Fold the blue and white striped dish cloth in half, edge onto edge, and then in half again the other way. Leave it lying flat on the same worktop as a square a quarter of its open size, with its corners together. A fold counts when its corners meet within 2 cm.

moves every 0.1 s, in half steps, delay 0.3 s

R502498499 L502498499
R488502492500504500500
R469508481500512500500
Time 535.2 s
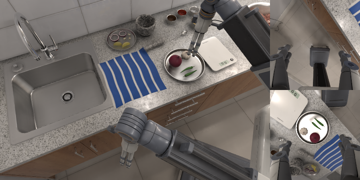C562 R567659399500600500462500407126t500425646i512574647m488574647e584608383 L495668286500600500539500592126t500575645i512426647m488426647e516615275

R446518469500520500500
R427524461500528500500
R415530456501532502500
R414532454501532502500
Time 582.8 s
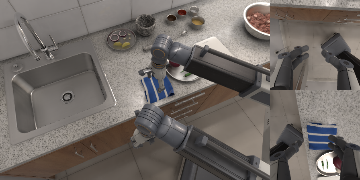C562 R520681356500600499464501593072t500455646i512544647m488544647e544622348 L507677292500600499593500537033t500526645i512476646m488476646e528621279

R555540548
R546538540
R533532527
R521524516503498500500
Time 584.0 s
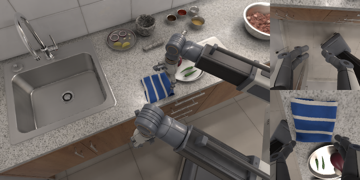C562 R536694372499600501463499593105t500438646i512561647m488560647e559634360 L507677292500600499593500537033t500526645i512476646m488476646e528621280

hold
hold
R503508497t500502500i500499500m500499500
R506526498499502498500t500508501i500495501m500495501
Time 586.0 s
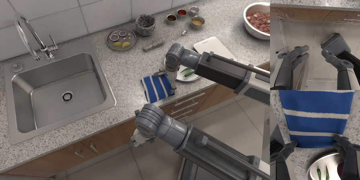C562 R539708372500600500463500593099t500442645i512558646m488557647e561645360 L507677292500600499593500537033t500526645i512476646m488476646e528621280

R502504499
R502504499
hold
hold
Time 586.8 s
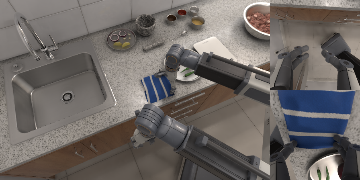C562 R539709372500600500463500593099t500442645i512558646m488558646e561646360 L507677292500600500593500537033t500526645i512476646m488476646e528621280

R502440499
R492422494
R480414485
R460420473
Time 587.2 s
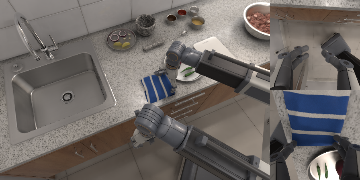C562 R539703371500600500462500593099t500441645i512558646m488557647e561643360 L507677292500600499593500537033t500526645i512476646m488476646e528621280

R444434463
R439452460
R442466460
R452478467
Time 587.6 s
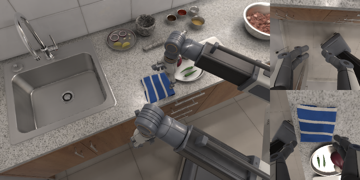C562 R532687368500600500463500593099t500441645i512558646m488557647e557629358 L507677292500600499593500537033t500526645i512476646m488476646e528621280

R465484477
R483490488
hold
hold
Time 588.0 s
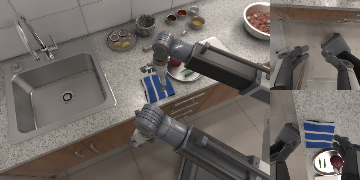C562 R521681360500600500462500593099t500441645i512558646m488557647e546623352 L507677292500600499593500537033t500526645i512476646m488476646e528621280

R502498499
hold
hold
hold
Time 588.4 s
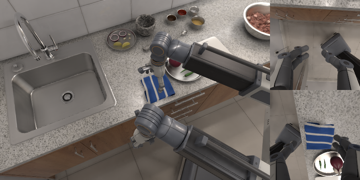C562 R519680359500600500463500593099t500441645i512558646m488557647e543622351 L507677292500600499593500537033t500526645i512476646m488476646e528621279

hold
hold
hold
hold
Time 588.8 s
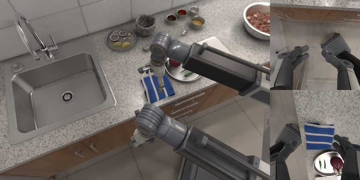C562 R519680359500600500462500593099t500441645i512558646m488557647e543622351 L507677292500600499593500537033t500526645i512476646m488476646e528621279

hold
hold
hold
hold
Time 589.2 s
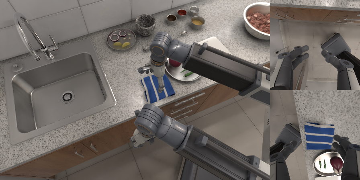C562 R519680359500600500462500593099t500441645i512558646m488557647e543622351 L507677292500600499593500537033t500526645i512476646m488476646e528621279

hold
hold
hold
hold
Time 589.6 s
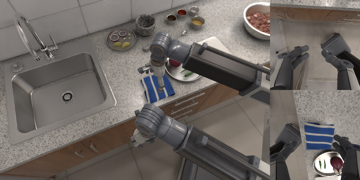C562 R519680359500600500462500593099t500441645i512558646m488557647e543622351 L507677292500600499593500537033t500526645i512476646m488476646e528621279

done
